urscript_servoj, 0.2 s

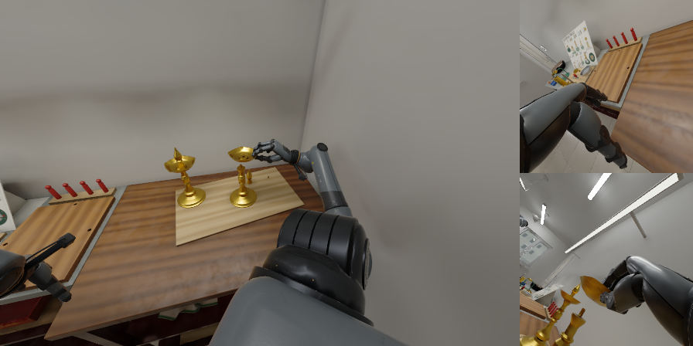R joints -21 33 66 90 137 -76 -73, 348 -610 248, 88 33 -35, 33 12 94, 0, tips 17 43 122, 25 59 125, 6 58 126, -14 43 56. L joints 82 40 -75 87 -124 71 -110, 607 -19 159, 0 0 -100, -100 0 0, 96, tips 17 13 122, 29 -106 123, 6 -107 125, -18 -107 121. Torso joints 713. Base. Head -65 38. Camera 88 -80 621, 33 -72 -61, -91 -42 0
servoj([-0.3670, 0.5740, 1.1491, 1.5740, 2.3903, -1.3241, -1.2738]) # right
rq_move(255) # right
set_thumb([0.017, 0.043, 0.122]) # right
set_index([0.025, 0.059, 0.125]) # right
set_middle([0.006, 0.058, 0.126]) # right
set_ring([-0.014, 0.043, 0.056]) # right
servoj([1.4397, 0.7031, -1.3112, 1.5230, -2.1705, 1.2387, -1.9171]) # left
rq_move(0) # left
set_thumb([0.017, 0.013, 0.122]) # left
set_index([0.029, -0.106, 0.123]) # left
set_middle([0.006, -0.107, 0.125]) # left
set_ring([-0.018, -0.107, 0.121]) # left
set_torso([0.713])
set_base([0.000, 0.000, 0.0000])
set_head([-1.1348, 0.6584])

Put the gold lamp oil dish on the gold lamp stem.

servoj([-0.2995, 0.6541, 1.1125, 1.4396, 2.4145, -1.4369, -1.2841]) # right
set_thumb([0.022, 0.070, 0.107]) # right
set_index([0.023, 0.038, 0.116]) # right
set_middle([0.006, 0.038, 0.114]) # right
servoj([1.4389, 0.7056, -1.3113, 1.5268, -2.1707, 1.2389, -1.9158]) # left
set_base([0.000, 0.000, -0.0006])
